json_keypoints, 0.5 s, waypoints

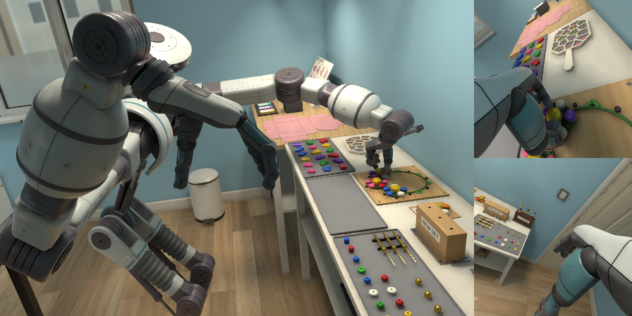R 475 -703 1300, 0 0 -100, 100 0 0, 119, tips 21 -14 152, 30 130 154, 6 130 155. L 866 161 881, -1 0 -100, 49 -87 0, 13, tips 24 -34 134, 26 -79 136, 9 -56 78. Camera 611 -1231 1546, -19 91 -37, 98 15 -13
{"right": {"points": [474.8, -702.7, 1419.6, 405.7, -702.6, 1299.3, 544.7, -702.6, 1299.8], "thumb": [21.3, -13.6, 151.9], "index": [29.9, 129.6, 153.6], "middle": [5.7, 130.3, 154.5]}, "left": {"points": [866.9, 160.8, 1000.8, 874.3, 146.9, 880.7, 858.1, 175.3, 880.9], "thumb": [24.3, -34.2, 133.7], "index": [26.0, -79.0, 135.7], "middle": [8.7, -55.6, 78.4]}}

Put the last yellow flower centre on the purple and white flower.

{"right": {"points": [475.0, -702.5, 1419.6, 405.9, -702.5, 1299.4, 544.9, -702.5, 1299.8], "thumb": [21.2, -13.5, 151.9], "index": [30.0, 129.5, 153.6], "middle": [5.7, 130.2, 154.5]}, "left": {"points": [868.5, 163.1, 999.7, 867.1, 154.0, 879.6, 869.2, 173.9, 879.7], "thumb": [25.3, -42.1, 130.6], "index": [27.1, -71.9, 132.9], "middle": [8.7, -55.7, 78.2]}}
